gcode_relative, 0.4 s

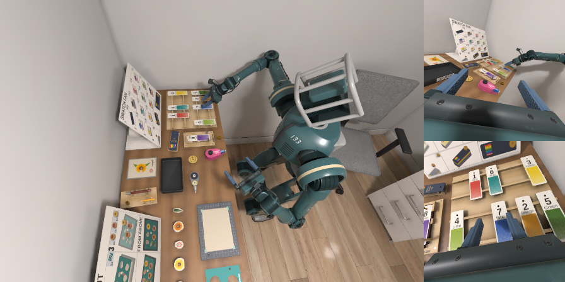R 456 -414 69, 69 0 -72, 0 -100 0, 51. L 361 104 186, 46 -89 -7, -88 -46 9, 110. Base. Camera 585 491 1004, -13 -54 -83, -99 12 7

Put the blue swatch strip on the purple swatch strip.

T1 G91 G1 X-4.0 Y-9.7 Z-4.0 A-0.3 B0.1 C0.1 S50.7
